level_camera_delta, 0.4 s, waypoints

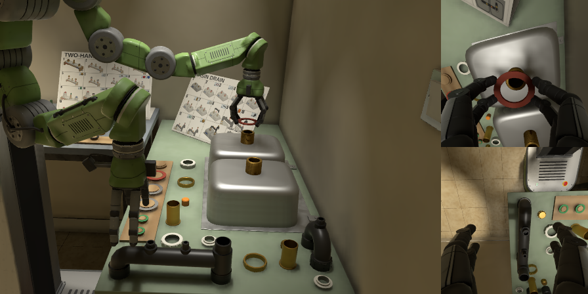R -165 460 691, 0 100 0, -2 0 100, 126, tips 18 -74 147, 18 74 147, -18 74 147, -18 -74 147. L 119 429 1286, 0 100 0, 97 0 -24, 58, tips 19 36 147, 18 -37 146, -18 -37 146, -18 37 146. Base. Camera 637, 2 38 92, 100 -5 0

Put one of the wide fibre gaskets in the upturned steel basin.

R500500500500500500500 L503528501500500500485t500492499i500513498m500513498r500487498 B500500500
